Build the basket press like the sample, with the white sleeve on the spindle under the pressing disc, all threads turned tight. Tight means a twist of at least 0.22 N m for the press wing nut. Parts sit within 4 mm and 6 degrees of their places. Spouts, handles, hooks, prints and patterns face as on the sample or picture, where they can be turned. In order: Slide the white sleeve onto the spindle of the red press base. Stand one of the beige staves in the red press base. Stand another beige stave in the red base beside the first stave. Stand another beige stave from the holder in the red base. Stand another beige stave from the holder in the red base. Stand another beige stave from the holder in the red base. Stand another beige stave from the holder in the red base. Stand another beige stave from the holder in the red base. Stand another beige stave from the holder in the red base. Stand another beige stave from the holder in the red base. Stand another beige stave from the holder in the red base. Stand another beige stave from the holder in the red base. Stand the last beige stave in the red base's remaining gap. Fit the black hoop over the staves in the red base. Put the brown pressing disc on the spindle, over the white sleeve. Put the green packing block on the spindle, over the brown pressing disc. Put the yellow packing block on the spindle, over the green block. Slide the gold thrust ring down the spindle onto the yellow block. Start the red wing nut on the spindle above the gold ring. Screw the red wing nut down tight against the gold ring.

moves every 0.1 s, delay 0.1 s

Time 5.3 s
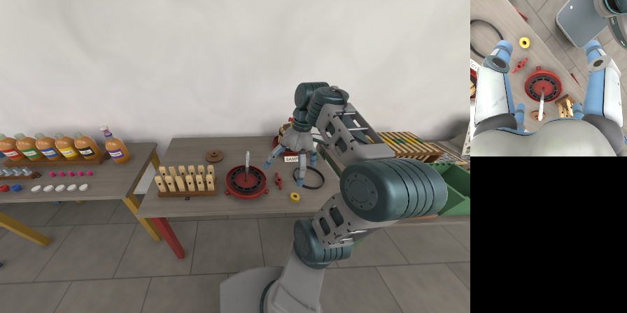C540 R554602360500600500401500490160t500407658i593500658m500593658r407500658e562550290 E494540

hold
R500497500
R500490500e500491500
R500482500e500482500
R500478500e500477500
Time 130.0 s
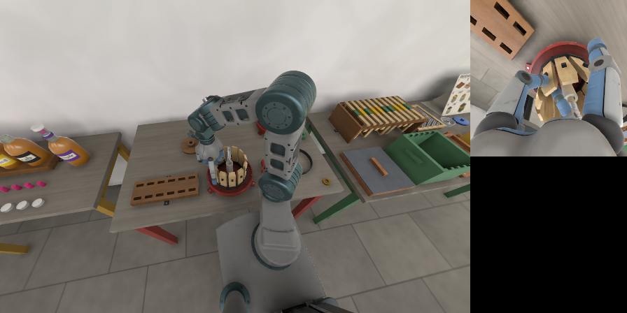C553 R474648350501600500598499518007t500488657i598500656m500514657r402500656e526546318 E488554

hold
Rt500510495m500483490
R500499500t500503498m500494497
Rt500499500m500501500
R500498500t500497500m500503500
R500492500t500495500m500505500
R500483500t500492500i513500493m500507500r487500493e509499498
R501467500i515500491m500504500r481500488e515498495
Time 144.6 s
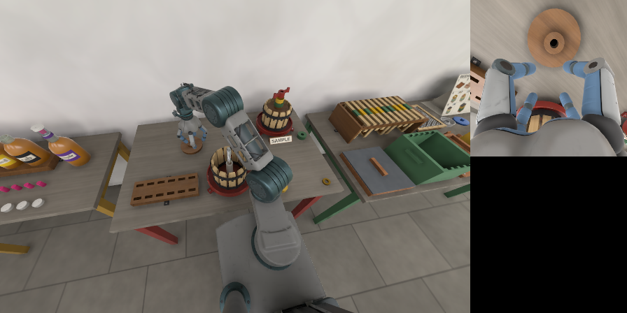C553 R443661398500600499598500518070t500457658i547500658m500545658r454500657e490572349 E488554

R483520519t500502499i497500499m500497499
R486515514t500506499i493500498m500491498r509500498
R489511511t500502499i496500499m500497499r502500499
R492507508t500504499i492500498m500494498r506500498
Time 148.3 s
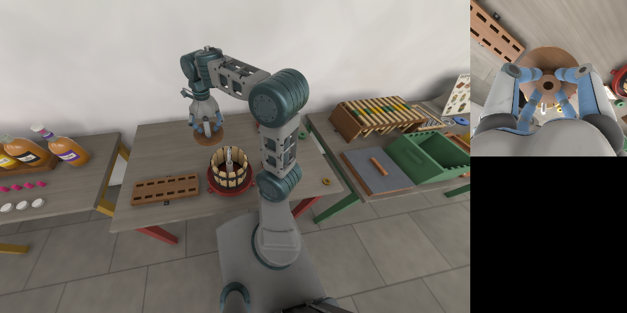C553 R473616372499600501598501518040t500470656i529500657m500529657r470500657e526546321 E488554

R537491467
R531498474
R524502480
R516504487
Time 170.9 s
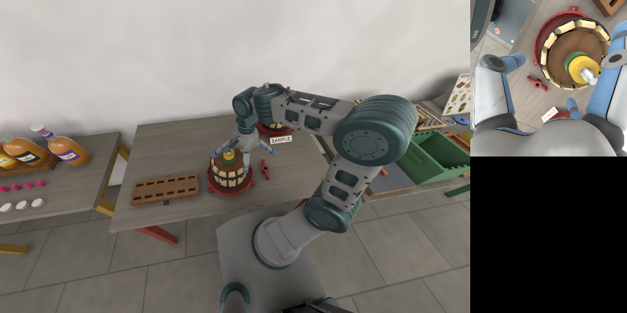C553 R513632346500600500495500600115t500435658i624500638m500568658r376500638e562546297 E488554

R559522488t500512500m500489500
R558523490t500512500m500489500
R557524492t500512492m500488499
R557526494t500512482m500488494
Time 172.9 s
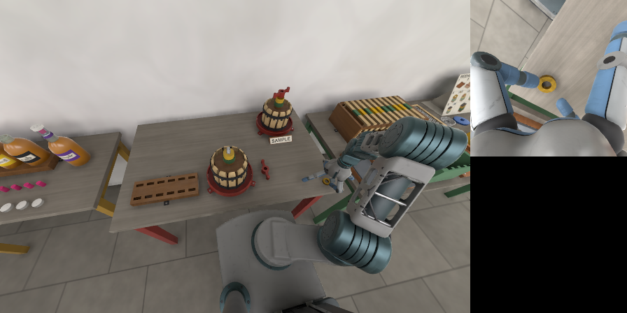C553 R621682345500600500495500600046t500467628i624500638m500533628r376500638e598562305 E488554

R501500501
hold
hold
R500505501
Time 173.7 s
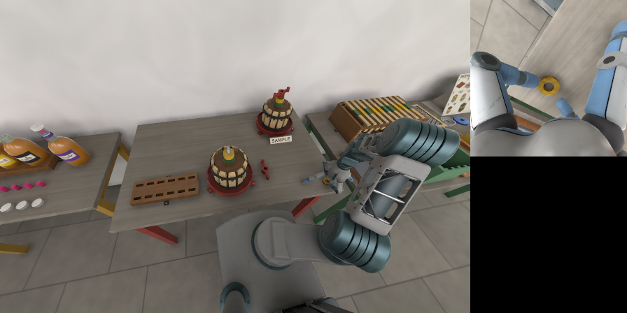C553 R623687346500600500496500600046t500467628i624500638m500533628r376500638e600565308 E488554

R500507500e501506500
R500503500i501500499
R499502500
hold
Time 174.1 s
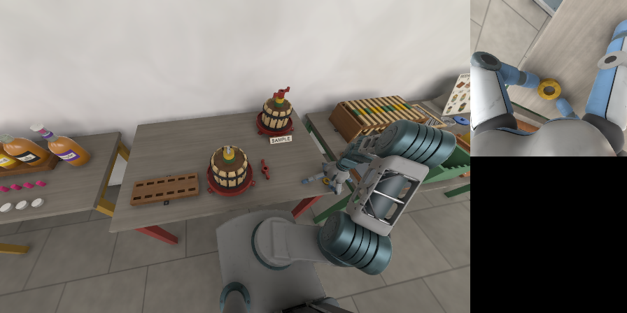C553 R623689346499600500495500600046t500467628i626500636m500533628r376500638e601567308 E488554

Rt500505499i497500502m500495500
Ri497500503
Rt500505499m500495500
Rt500505500m500495500
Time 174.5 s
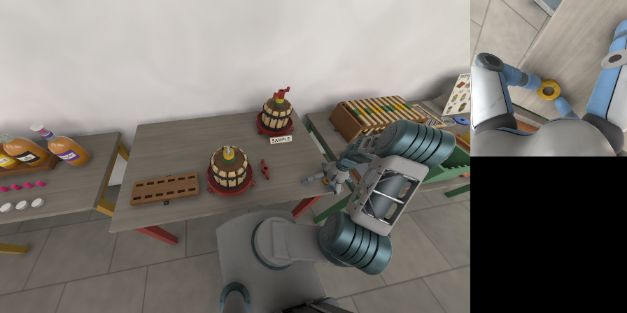C553 R623689346499600500495500600038t500472627i627500635m500529628r376500638e601567308 E488554

Rt500505500m500495500
Rt500505500m500495500
Rt500500499m500499499
Rt500501498i496500504m500497497r502500502
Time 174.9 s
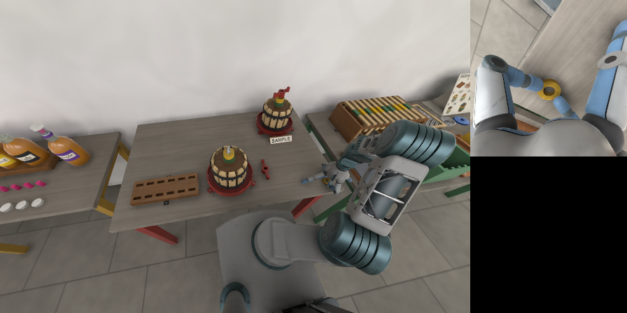C553 R623689346499600500495500600030t500476628i626500636m500525628r376500638e601567308 E488554

Ri494500506r505500504
Rt500502499i493500507m500497498r506500505
Rr506500505
Ri493500507m500497499r507500505
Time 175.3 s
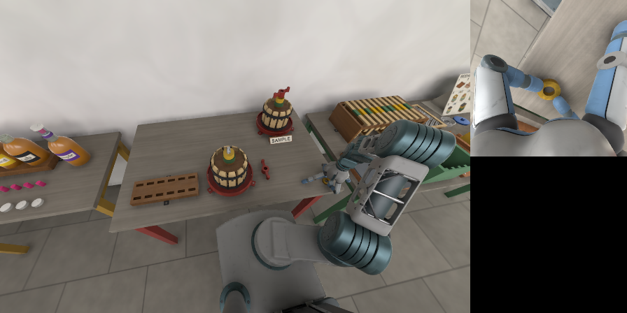C553 R622689346499600500495500600030t500476627i625500637m500524627r381500643e601567308 E488554

Rt500502499r507500505
Ri493500507m500496498r507500505
R501499500t500503498m500495497r507500505
R501497500r507500505
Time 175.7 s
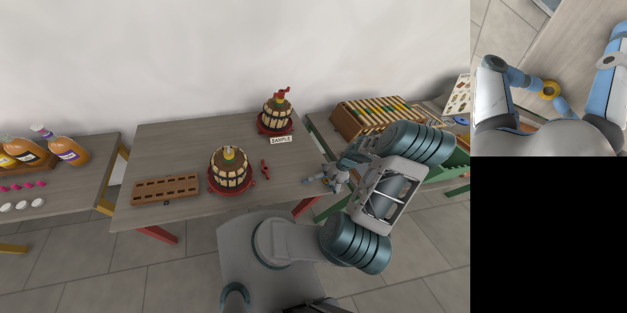C553 R622689346498600500495500600029t500476627i624500638m500524627r388500648e601567308 E488554

R501494500i492500506r507500504
R498489500i492500506r507500504
R488478499
R476467499t500504498i493500505r506500503
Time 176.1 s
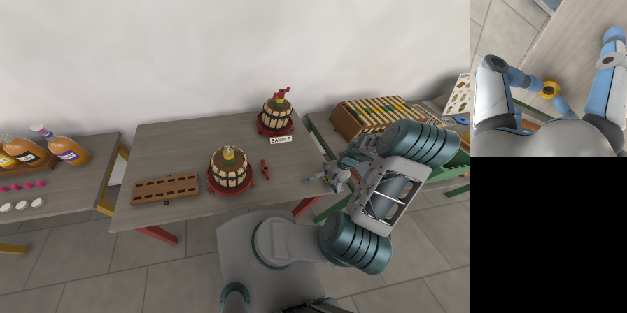C553 R620684346500600500496500600029t500476627i615500645m500523627r397500653e598563306 E488554

R464460498i493500505
R456459497i493500505r504500502
R451460497i493500505r503500501
R448462497i493500504
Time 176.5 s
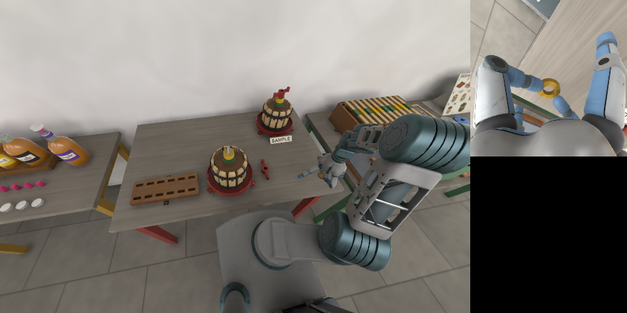C553 R603667345501600501496500600028t500477627i608500651m500524627r402500655e586551296 E488554

R447465497
R446466497
R445467498i496500502
R444468498i496500502
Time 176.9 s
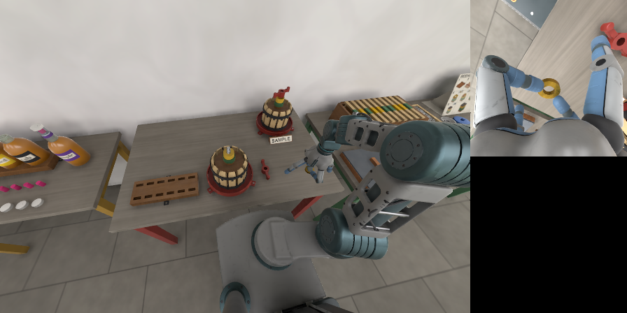C553 R584654344501600501496499600028t500477627i602500654m500524627r403500656e578546287 E488554

R443470499
R443472499
R442473500i498500501
R441474501
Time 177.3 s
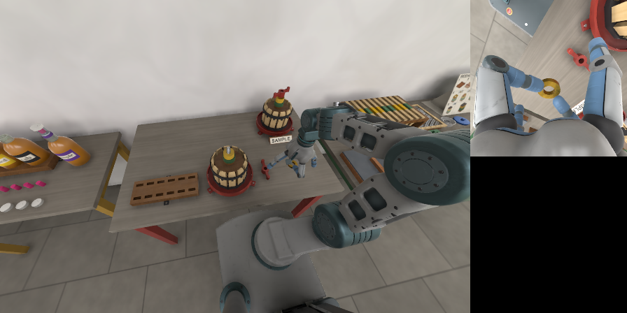C553 R557640343501600501496499600028t500477627i599500655m500524627r403500656e574544280 E488554

R440475502
R440476503e489500518
R440478505
R440481506
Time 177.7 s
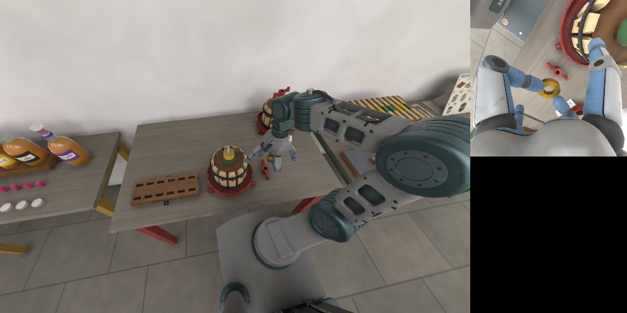C553 R535631344501600500496500600028t500477627i598500656m500524627r403500656e573545284 E488554

R439484510
R440486511
R446489511
R453493512
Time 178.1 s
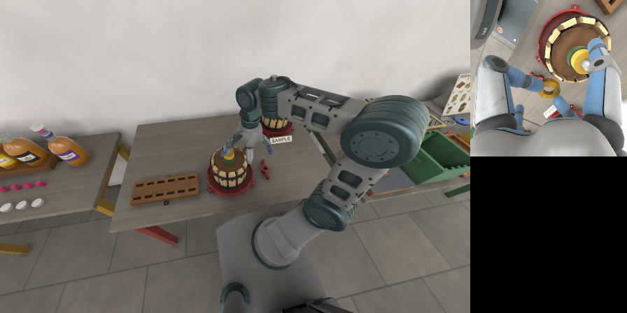C553 R507624348501600500496500600028t500477627i598500656m500524627r403500656e559546301 E488554

R463497512
R472500511
R482502509
R490502507
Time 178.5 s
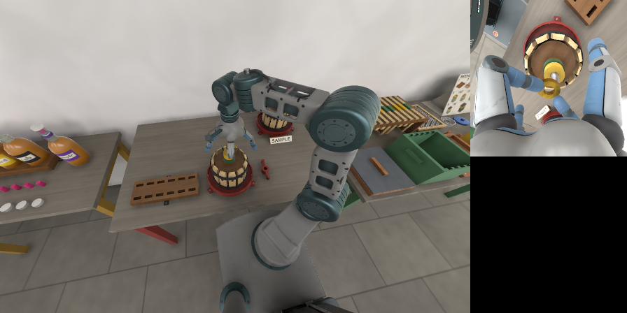C553 R495623352501600500496500600028t500477627i598500656m500524627r403500656e552547308 E488554

hold
R499500501
hold
hold
R500502500502500498500
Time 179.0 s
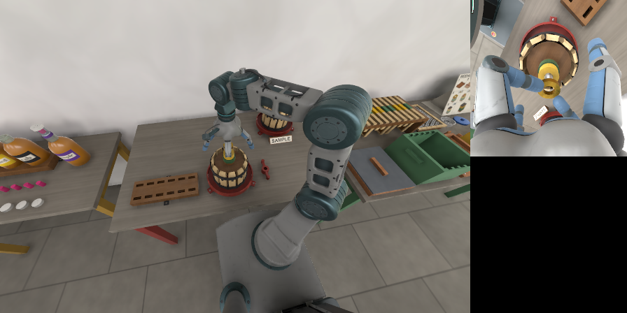C553 R494624354500600500496500600028t500477627i598500656m500524627r403500656e549548310 E488554

R500504499504500495500
R500507499
R500509499
R501515500
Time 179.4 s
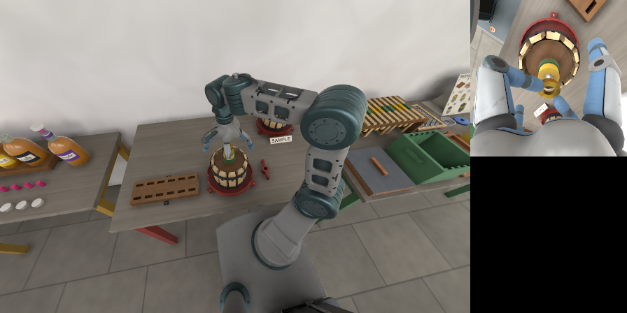C553 R494626354505600503495497600028t500477627i598500656m500524627r403500656e548548309 E488554

R500519500
R500517500
R500511500
hold
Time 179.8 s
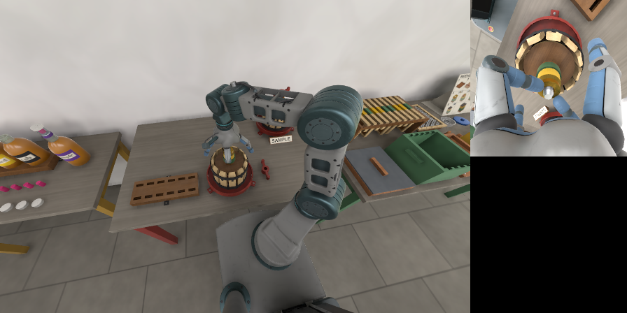C553 R494632354505600503495497600028t500477627i598500656m500524627r403500656e546549310 E488554

R500501500
hold
hold
R500500500t500501502i499500500m500497500
Rt500489517i498500501m500510518r501500501
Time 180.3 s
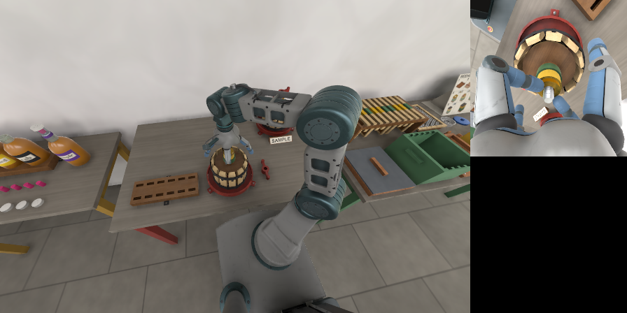C553 R494634354505600503496497600028t500477627i598500656m500524627r403500656e546549310 E488554

Rt500467529i497500501m500538531r502500501
Rt500443528i497500501m500559529r503500501
Rt500444514m500555515r503500501
hold
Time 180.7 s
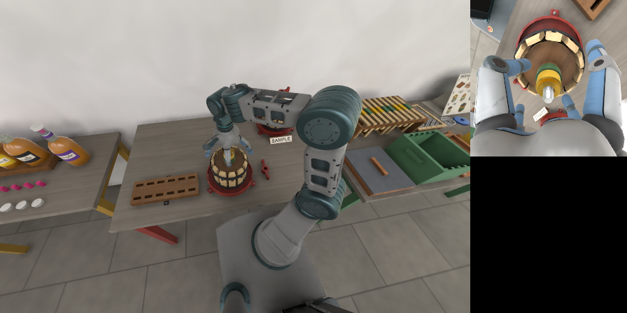C553 R494634354505600503495497600112t500434659i594500657m500564659r405500657e546549310 E488554

hold
R500500500t500494498m500510498
Rt500497499
Rm500505499
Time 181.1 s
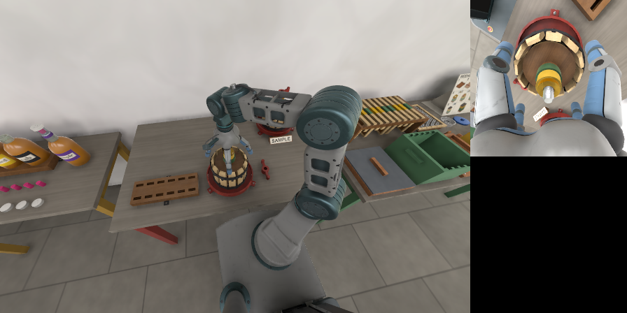C553 R494634354505600503495497600160t500407658i594500657m500592658r406500657e546549310 E488554

R500497500t500512500i487500500m500489499r513500500
R500491500t500512500m500488500
R505483497500498500500t500511500i488500500m500489500r512500500
R513477493500496500500t500510500i489500500m500490500r511500500
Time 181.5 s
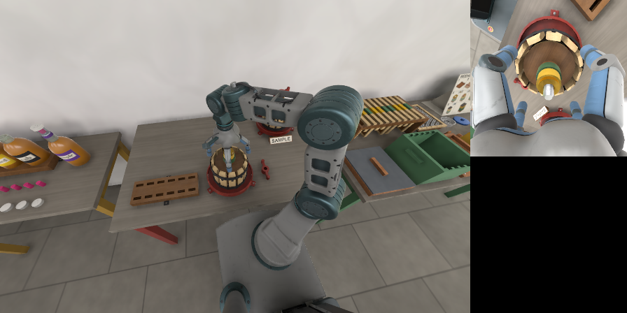C553 R494631354505600503495497600146t500418658i583500658m500583658r417500658e547549310 E488554

R525478488500492500500t500511500i488500500m500489500r512500500
R536484483500489500500t500511500i489500500m500489500r512500500
R545496482499485500500t500510500i489500500m500490500r511500500
R550511486499483500500t500511500i489500500m500489500r512500500
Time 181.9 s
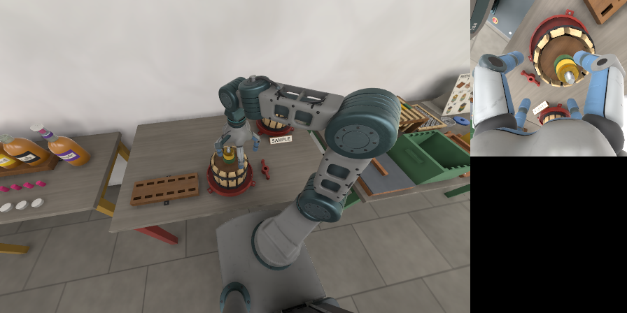C553 R508624347503600504479497598119t500432658i569500658m500570658r432500658e561545299 E488554

R550525493498480500500t500511500i489500500m500489500r512500500
R546535500498479500500t500511500i489500500m500489500r512500500
R540542506498478501500t500511500i488500500m500489500r512500500
R535547511498478501500t500512500i488500500m500489500r512500500
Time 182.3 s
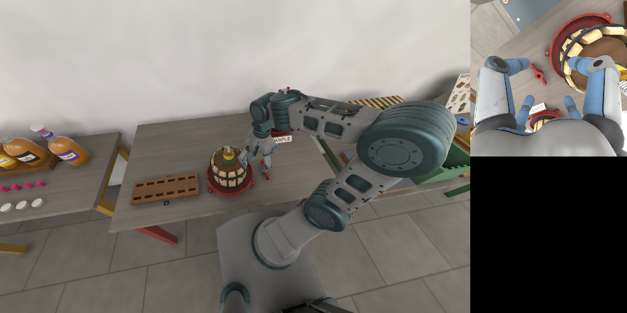C553 R526635346502600503454498589096t500444658i558500658m500559658r444500658e568545293 E488554

R530549516499478500500t500512500i488500500m500488500r512500500e491506517
R525550520499480500500t500513500i488500500m500488500r512500500e489509526
R520547521500482500500t500511500i487500500m500487500r512500500e489512532
R515542521500486500500t500506500i494500500m500489500r506500500
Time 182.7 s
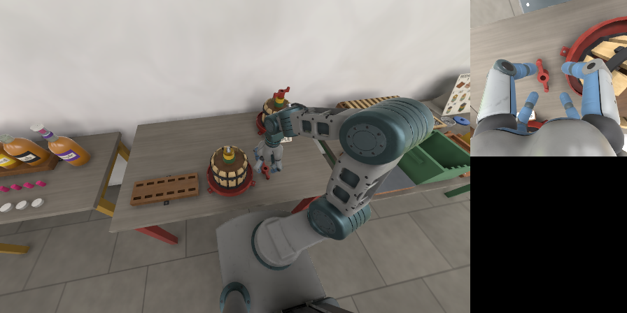C553 R538656353500600500429500570068t500459658i544500658m500545658r457500658e565547300 E488554

R510534520500490500500t500503500i494500500m500493500r505500500
R505527517500493500500t500503499i496500499m500496499r504500499
R502519513501495500500t500501500i497500500r502500500
R500512510501497500500
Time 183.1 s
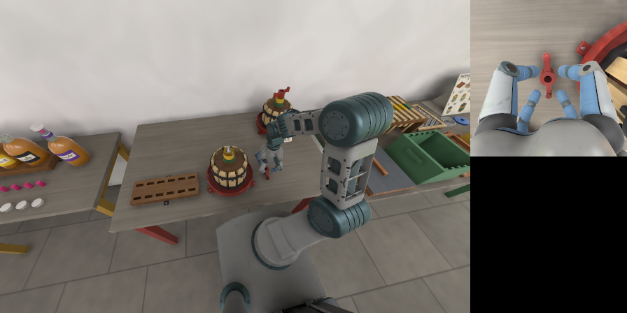C553 R542671360500600499419500559053t500465658i536500657m500536657r464500657e561553315 E488554

R500506506
hold
hold
hold
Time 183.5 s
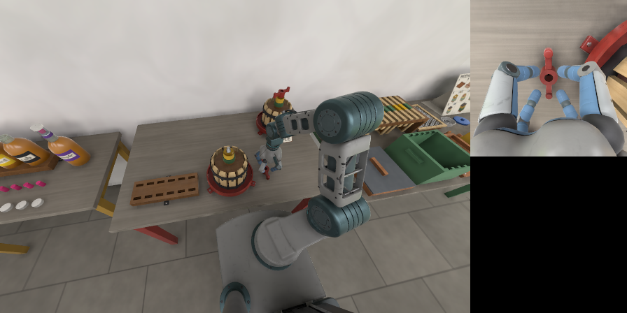C553 R542672362500600500419500558053t500464658i536500658m500536657r464500658e560554317 E488554

R500507500500498499500
R500513501t500506500i494500500m500496501r506500500
R500517501500499500500
R500517500t500506500i494500500m500495501r506500500
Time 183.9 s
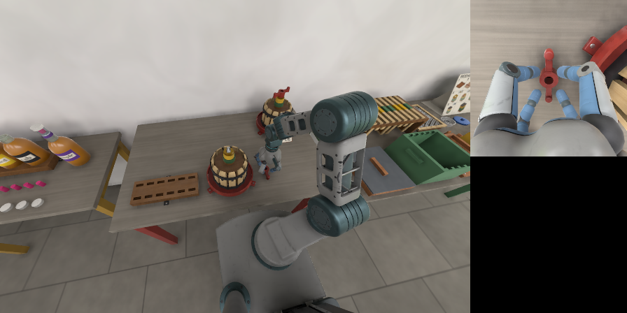C553 R542676362500600500418500557049t500467658i534500658m500534658r466500658e559555318 E488554

R500514499t500506500i494500500m500494500r506500500
R499509500t500506500i494500500m500493500r506500500
Rt500506500i494500500m500493500r506500500
Rt500501499i499500499m500494499r501500499
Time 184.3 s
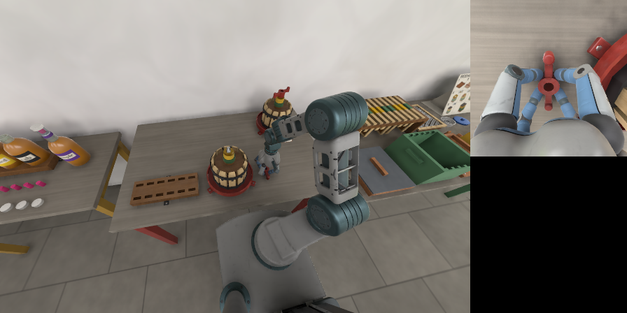C553 R542681362500600500418500557036t500473659i528500658m500527658r473500658e558558322 E488554

Rt500507497i491500496m500491496r509500496
Rt500517492i476500489m500478489r523500489
R500499500t500525487i465500480m500466480r534500480
R500492500t500526485i463500477m500464477r536500478
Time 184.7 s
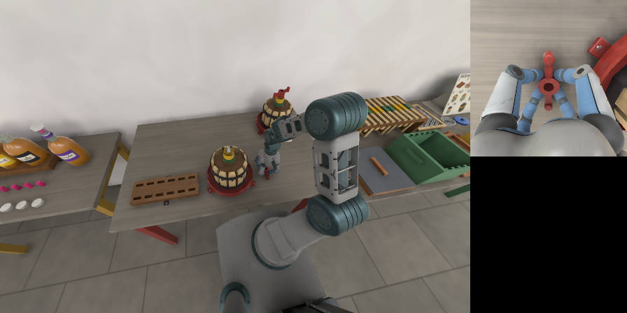C553 R542681362500600500418500557033t500474658i526500658m500526658r474500657e558558322 E488554

R500482500t500526486
R498466499t500525487
R494452499i464500478
R488440498
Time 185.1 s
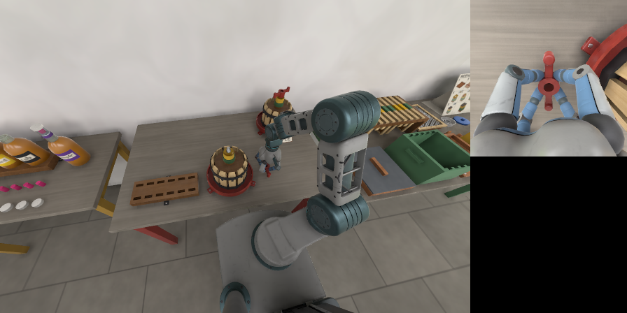C553 R541668362500600500418500557032t500475657i526500657m500526658r475500657e560552314 E488554

R483436497
R477437496500505500500
R471440495500510500500
R465442495499516500500
